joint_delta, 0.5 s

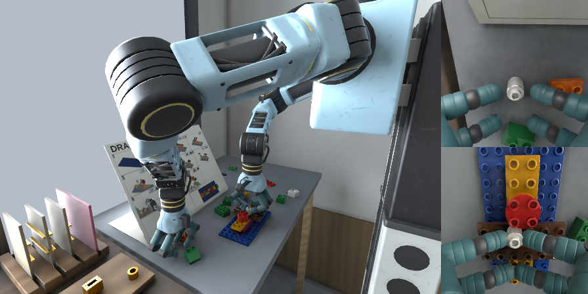R joints 67 2 -112 98 -117 72 -77, 272 65 41, 0 0 -100, 100 3 0, 10, tips 19 -13 109, 19 13 109, -19 6 106, -19 -7 106. L joints 70 59 -115 101 -113 52 -37, 382 287 -1, 0 0 -100, 0 -100 0, 24, tips 19 22 108, 19 -18 107, -19 -21 108, -19 21 108. Torso joints 757. Base. Camera 11 646 421, 52 -81 -26, -84 -54 0

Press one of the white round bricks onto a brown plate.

R491497492485494490495490t500506497i500491494m500498499r500502499 L499499500498500499500504t500500500i500496502m500499501r500501501 B500500500
